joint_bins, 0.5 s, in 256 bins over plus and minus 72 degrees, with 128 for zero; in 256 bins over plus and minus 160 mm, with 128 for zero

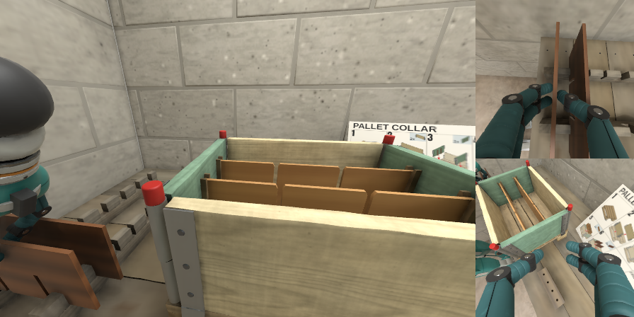R joints 44 120 -48 99 -23 58 -162, 407 -440 1099, 39 54 -74, 81 -58 0, 34, tips 0 -26 145, 12 25 147, -12 25 147. L joints 79 73 -89 126 -114 98 69, 357 357 881, 5 53 -85, 100 -10 0, 5, tips 0 11 146, 12 -11 147, -12 -11 147. Torso joints 481. Base. Head 3 20. Camera 201 5 1077, 94 5 -34, 5 -100 0

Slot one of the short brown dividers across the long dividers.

128 128 128 128 128 128 128 70 128 128 128 128 128 128 128 128 128 128 128 128 128 128 128 128 0 128 103 110 128 148 116 128 148 116 128 128 128 128 128 128
